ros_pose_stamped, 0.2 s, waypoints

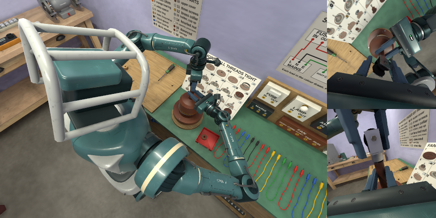R 453 -41 263, 15 99 0, 99 -15 0, 22. L 452 -44 326, 0 0 -100, -84 -54 0, 52. Base. Camera -10 -288 928, 36 37 -85, 67 -74 -3
right_pose: {position: {x: 0.4525, y: -0.0410, z: 0.2627}, orientation: {x: -0.537, y: -0.459, z: -0.536, w: 0.462}}
right_gripper: {position: 0.0218}
left_pose: {position: {x: 0.4522, y: -0.0439, z: 0.3264}, orientation: {x: 0.878, y: -0.478, z: -0.001, w: 0.001}}
left_gripper: {position: 0.0524}
base: {forward: 0.0000, left: 0.0000, turn_left: 0.000}

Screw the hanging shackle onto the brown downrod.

right_pose: {position: {x: 0.4526, y: -0.0411, z: 0.2625}, orientation: {x: -0.537, y: -0.459, z: -0.535, w: 0.462}}
right_gripper: {position: 0.0096}
left_pose: {position: {x: 0.4523, y: -0.0438, z: 0.3267}, orientation: {x: 0.964, y: -0.268, z: 0.000, w: 0.001}}
